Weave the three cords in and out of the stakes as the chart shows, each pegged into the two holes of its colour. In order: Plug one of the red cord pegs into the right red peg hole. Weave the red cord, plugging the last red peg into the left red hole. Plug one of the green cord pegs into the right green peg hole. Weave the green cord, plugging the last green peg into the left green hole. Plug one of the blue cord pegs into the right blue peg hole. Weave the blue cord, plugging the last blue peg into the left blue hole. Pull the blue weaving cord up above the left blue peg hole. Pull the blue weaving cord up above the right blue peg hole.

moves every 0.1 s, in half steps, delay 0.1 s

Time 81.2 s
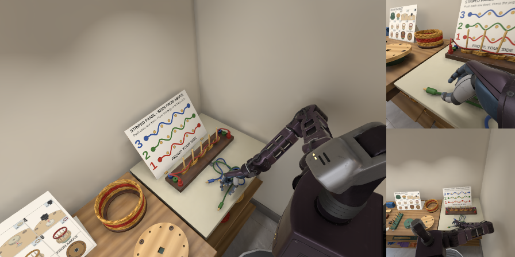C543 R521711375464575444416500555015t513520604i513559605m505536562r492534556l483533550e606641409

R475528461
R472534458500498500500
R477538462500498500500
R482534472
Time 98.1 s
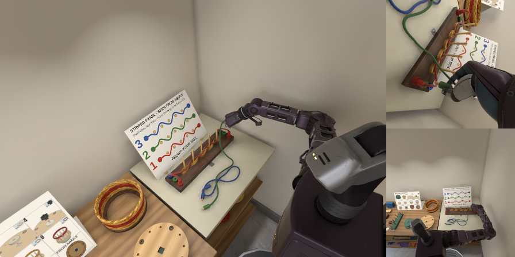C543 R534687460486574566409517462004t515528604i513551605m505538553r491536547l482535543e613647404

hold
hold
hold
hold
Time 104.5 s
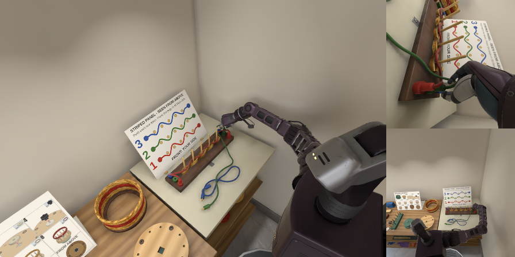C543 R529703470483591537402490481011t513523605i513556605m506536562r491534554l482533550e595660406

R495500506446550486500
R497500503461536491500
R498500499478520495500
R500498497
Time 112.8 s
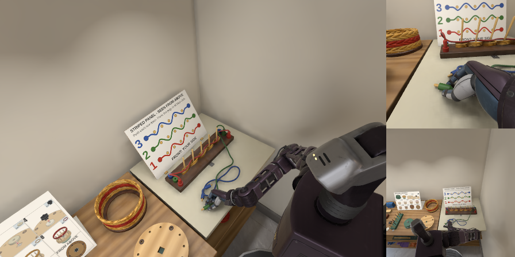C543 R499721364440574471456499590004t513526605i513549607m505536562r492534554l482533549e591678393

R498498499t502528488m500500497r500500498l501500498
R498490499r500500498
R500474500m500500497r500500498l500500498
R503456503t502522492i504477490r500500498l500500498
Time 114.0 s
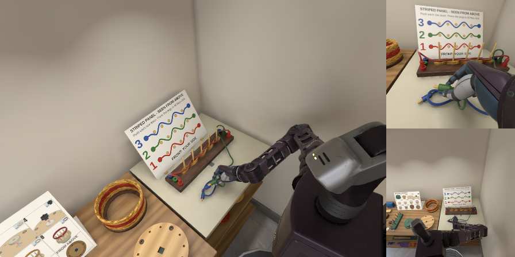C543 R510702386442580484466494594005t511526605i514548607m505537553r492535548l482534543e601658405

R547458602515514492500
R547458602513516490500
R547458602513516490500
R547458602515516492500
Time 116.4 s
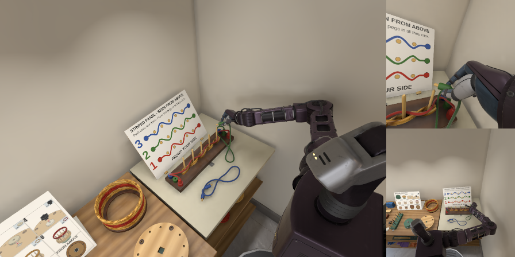C543 R523681458455587518489474596005t514526605i513549607m505537553r491536547l482535542e611634409

R446518546501484474500t500518494i503481493e428540515
R455530532501474459500t501521492i504479491e422526515
R462540523499466445500t501523491i504476489
R465542517500458440500t503525489i504474487
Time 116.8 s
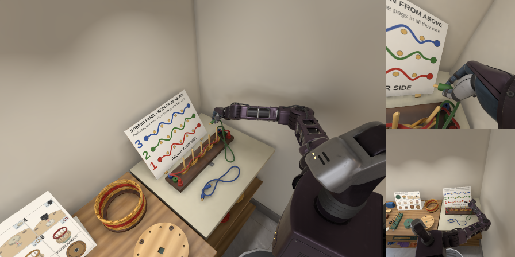C543 R513686467472595513472479594004t512526605i514549607m505537553r491536547l482535542e597643412

R464542506499456442500t504528488i506472486
R459536481501454452500t504530487i506472485
R456528456504452464500t504529487
R472518440504458477500t504526489i505475488
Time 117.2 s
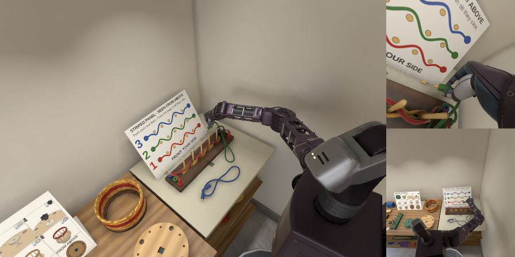C543 R507695466505599510440495580004t511526605i513548606m505537553r491536547l482535542e580645413

R497512435503468484500t503519494i503482493r500500499
R530506433501482493500t503515495i503485494
R555502434500492497500t503517495i501483494
R565498435t505519494i499480492
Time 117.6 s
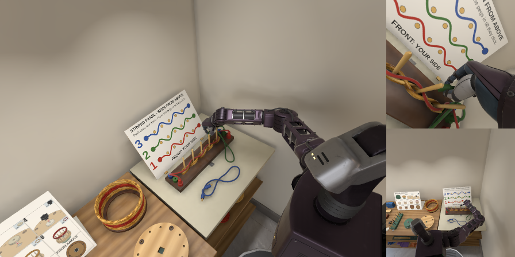C543 R508697454512598513426500567004t510527605i517548607m505537553r491536547l482535542e582645413

R560496435t506522492i503478490
R530496433t506525491i505475489
R496498434t505527488i505474487
R463500438t505530487i506472486
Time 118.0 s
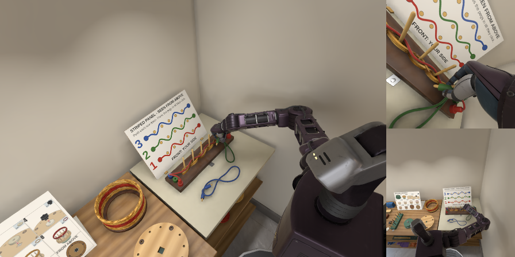C543 R517697441512598513425500566004t512526605i513548606m505537553r491536547l482535542e595642412

R445500451t503523492i504479491
R435498485t503516495i503485494e442516504
R432498519e436516501
R432498544e430514499
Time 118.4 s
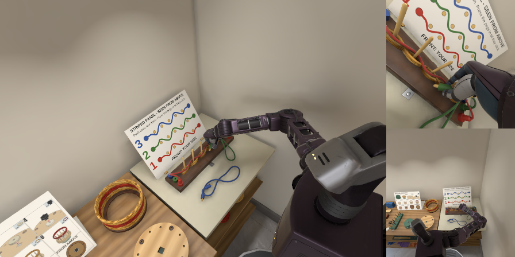C543 R506697435512598513425500567005t512526605i514549607m505537553r491536547l482535542e588646412

R434500551t502517494i501483493e427512497
R433498546t503520493i502480492
R434498526t503522492i504478491
R435498490t503525490i505475489
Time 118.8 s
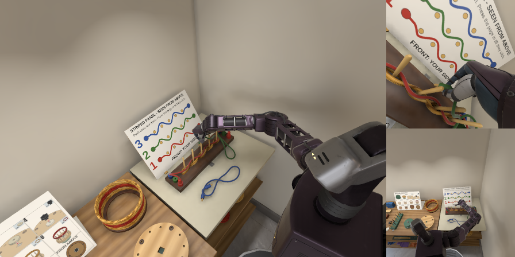C543 R493697444512598512425501567004t513526605i513549606m505537553r491536547l482535542e573648412

R439498457t503527489i505473488
R462498437t502520493i504480492
R491498433t502516495i503485494
R528498435t502517495i503483494
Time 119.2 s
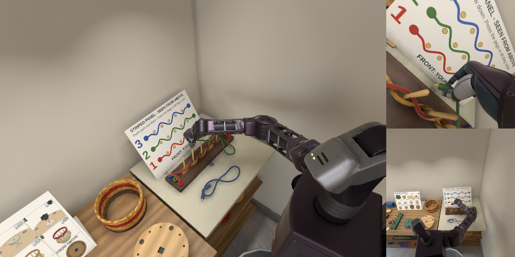C543 R483697436512598513425500567004t513526605i513549607m505537553r491536547l482535542e563650409

R554498436t502520493i504480492
R564498436t502522492i503478491e559490513
R560498435t502525490i505475488e551476514
R532500433t503527489i505473487e519474511
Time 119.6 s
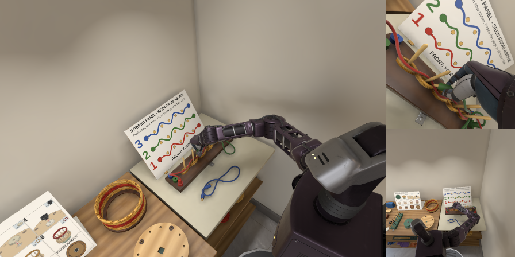C543 R492697424511598513425499567004t512527605i513549607m505537553r491536547l482535542e571651410

R498500433t504529487i505471485e482476506
R465500436t505526490i505474488e446482499
R446498447t504518494i503482493e431480495
R436500480t504515495i502485494e430474493
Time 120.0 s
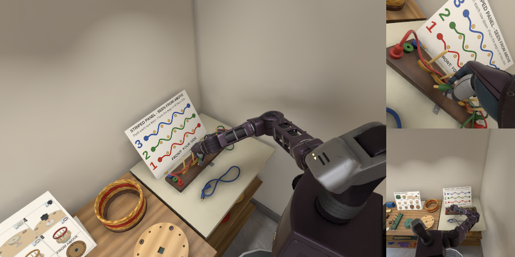C543 R491697411512598513425500567004t511527605i513548606m505537553r491536547l482535542e570647412

R435500516e437466494
R434498544t504517494i499483493e444468492
R434496554t504520493i503480492e448480488
R433496546t504522492i504478491e446496481
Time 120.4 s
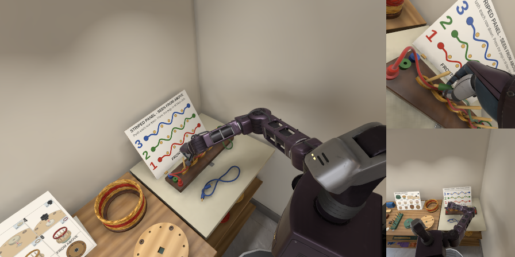C543 R478697415512598513425500567005t512526605i513549606m505537553r491536547l482535542e557641410

R433498527t504525490i505476489e442502475
R435500490t504527489i505473488e441504471
R441498461t503529487i505471485
R464498462t503526489i505474488
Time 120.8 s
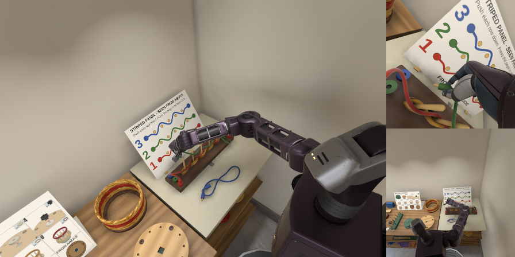C543 R465697418512598513425501567004t513526605i513548606m505537553r491536547l482535542e545640405

Rt502519494i503482493
Rt502516495i502485494
hold
hold
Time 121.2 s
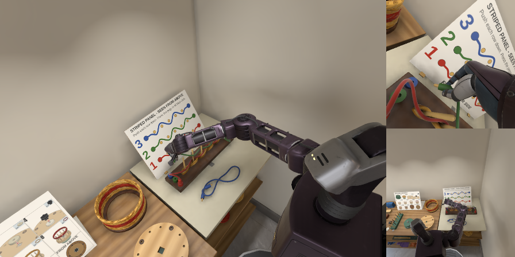C543 R462697415512598513425500567005t512526605i513549606m505537553r491536547l482535542e541641403

hold
hold
R501498496
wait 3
R489498485
R479498475
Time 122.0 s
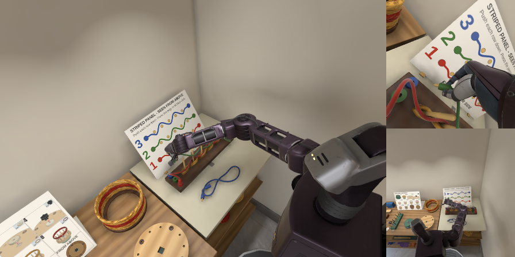C543 R461697415512598513425500567005t513526605i513549606m505537553r491536547l482535542e541641403

R481498476
hold
hold
hold
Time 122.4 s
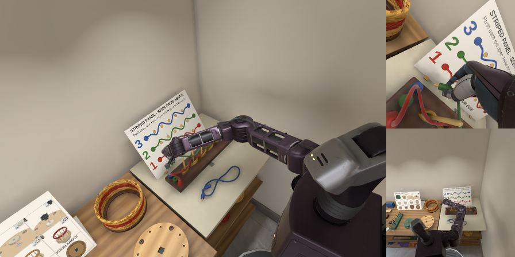C543 R458697411512598513425500567005t513526605i513549606m505537553r491536547l482535542e537641401

Rt501516495
R499498494
R498498490504492501500
R498496483510482501500
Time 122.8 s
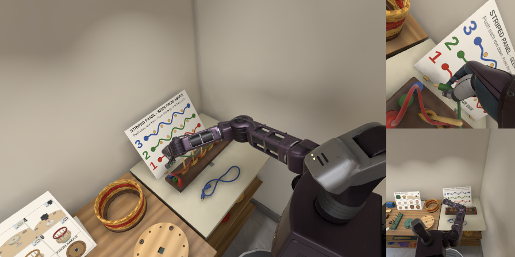C543 R458697411512598513425500566005t512526605i513549606m505537553r491536547l482535542e538641401

R499494473520466501500
R495492462527454502500
R490492453531444503500e511492509
R490494447531442503500
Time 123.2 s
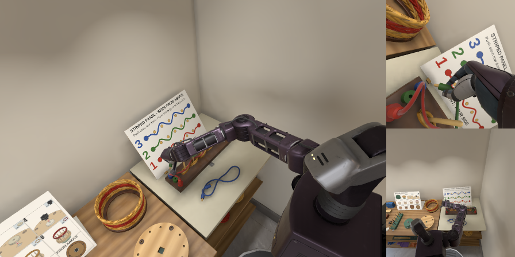C543 R457696406505595529411491545005t512526605i513549606m505537553r491536547l482535542e539641402

R483496442531442503500
R479500435529444503500
R471502429529448503500
R468502426527450502500
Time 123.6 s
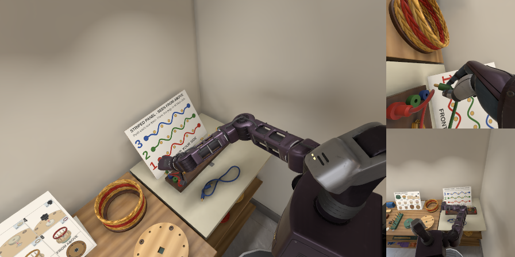C543 R453695395488587547401484505005t512526605i513549606m505537553r491536547l482535542e540641403

R470502430527450502500e476498485
R476504438527450502500e481492489
R496508461529448503500
R516512484530444504500
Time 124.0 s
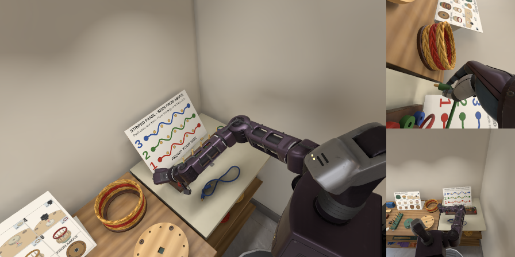C543 R447696383469577556406485468005t512526605i513549606m505537553r491536547l482535542e536641400

R537516515530444504500t501517495i503483494
R551520532529446503500
R553522539524456502500t501520493i503480492
R548520540517468501500t501516495i503484494
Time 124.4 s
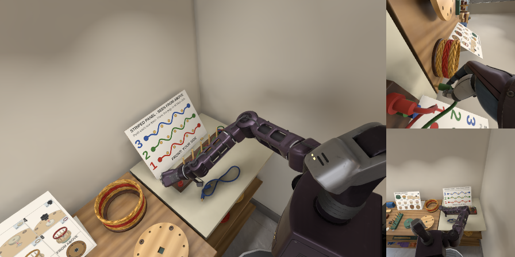C543 R454699386446564554425493434005t511526605i513549607m505537553r491536547l482535542e545641405

R539516535510482501500
R530508530t505514496i499484494
R522498521
R513488513
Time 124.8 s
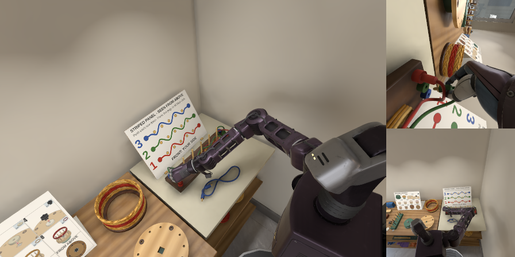C543 R461702393439560552434497425004t509527605i516549607m505537553r491536547l482535542e555642410

R506482505
R503484500
hold
R500496497
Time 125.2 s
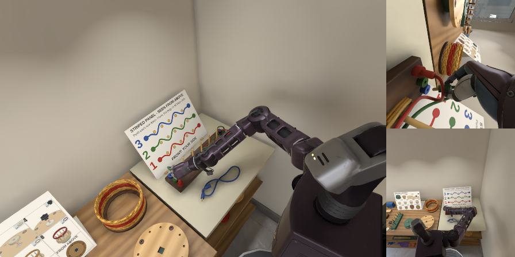C543 R462699395439560552433497426003t509527605i518548607m505537553r491536547l482535542e558639411

hold
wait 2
R500498497491494505500
R498498496479490509500
R498498499474488512500
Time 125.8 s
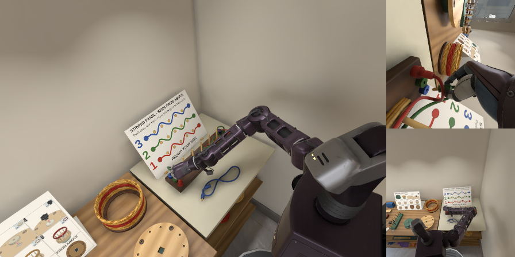C543 R462699394438561550434494425003t509527605i518548607m505537553r491536547l482535542e558640411

R498498499474488512500
R500498500485490508500t505516495i498483493
R500498497495496503500t505515496i498484494
R500498497
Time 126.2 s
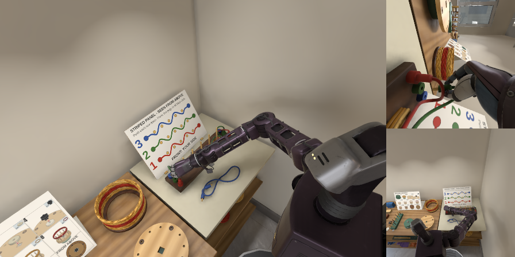C543 R461699394431563535441478422004t509527605i517548607m505537553r491536547l482535542e564648410

hold
Ri503483494
hold
hold
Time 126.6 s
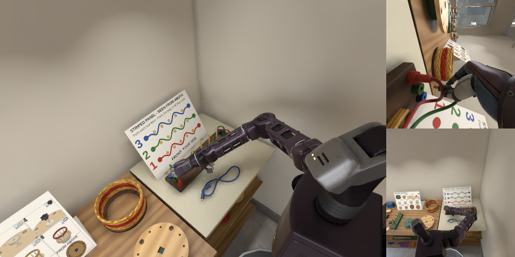C543 R461699394430563534441478422005t510526605i513548607m505537553r491536547l482535542e564648410

hold
hold
R503506500
R506516502t504516496i502485495
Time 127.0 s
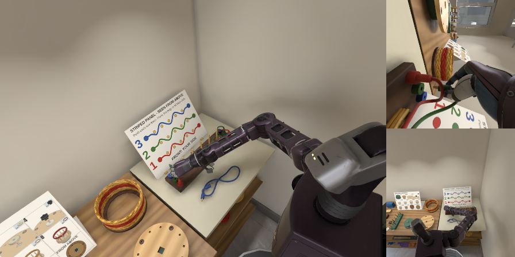C543 R461699394430563534441478422005t510526605i514548607m505537553r491536547l482535542e564648410

R506522505t503515496
R506524505
R503520503
R501516498t503514496
